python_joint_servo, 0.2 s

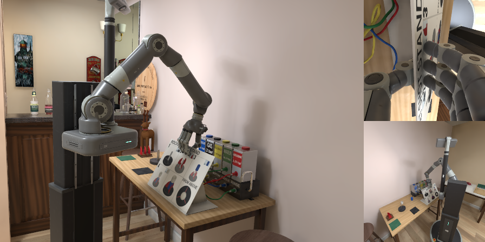R joints -63 35 6 102 -23 69 165, 243 442 243, -10 -25 -96, -37 -89 27, 0, tips 0 -14 176, 30 6 178, 0 7 178, -30 9 177. Torso joints 910. Base. Camera 1104 -740 622, -60 78 -15, 79 62 5
arm.servo_j([-1.093, 0.617, 0.111, 1.775, -0.406, 1.208, 2.873])
arm.gripper.move(0.000)
arm.move_thumb(0.000, -0.014, 0.176)
arm.move_index(0.030, 0.006, 0.178)
arm.move_middle(0.000, 0.007, 0.178)
arm.move_ring(-0.030, 0.009, 0.177)
torso.move(0.910)
base.move(0.000, 0.000, 0.000)

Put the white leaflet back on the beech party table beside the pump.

arm.servo_j([-1.096, 0.638, 0.109, 1.734, -0.410, 1.222, 2.866])
arm.move_thumb(0.000, 0.002, 0.168)
arm.move_index(0.030, -0.002, 0.174)
arm.move_middle(0.000, -0.006, 0.172)
arm.move_ring(-0.030, 0.003, 0.175)
